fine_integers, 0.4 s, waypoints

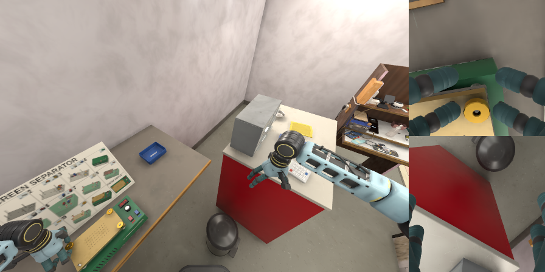R 418 -256 255, 0 0 -100, 0 100 0, 112, tips 19 -66 131, 19 66 131, -19 66 131, -19 -66 131. L 213 536 95, -6 7 -100, 74 67 0, 28, tips 19 22 109, 19 -22 109, -19 -23 109, -19 23 109. Base. Head 0 43. Camera 135 1 776, 73 0 -68, 0 -100 0
41815,-25639,25516,36,-31415,24,11170,1857,-6593,13112,1857,6580,13117,-1857,6582,13116,-1857,-6581,13117,21343,53582,9486,-12439,-27926,-590,2840,1857,2219,10909,1857,-2241,10892,-1857,-2253,10912,-1857,2263,10894,0,0,0,-4,7513

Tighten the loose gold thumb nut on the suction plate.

41830,-25700,25499,32,-31385,12,11170,1857,-6583,13117,1857,6567,13123,-1857,6567,13123,-1857,-6567,13123,20729,52512,9489,-3843,-30243,-176,2918,1857,2198,10898,1857,-2288,10889,-1857,-2304,10887,-1857,2272,10882,-20,-21,-8,-6,7512
